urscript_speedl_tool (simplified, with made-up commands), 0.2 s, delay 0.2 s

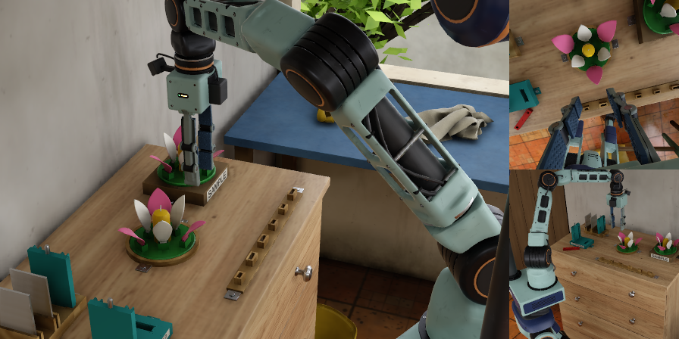R -94 659 1166, 1 100 0, 34 0 94, 48. Base. Camera 853, 0 50 87, 100 0 0

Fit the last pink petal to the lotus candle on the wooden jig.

speedl(in_tool([-0.017, -0.006, -0.007, 0.00, 0.00, 0.00]), a=5)
rq_move(166)
set_base([0.000, 0.000, 0.00])
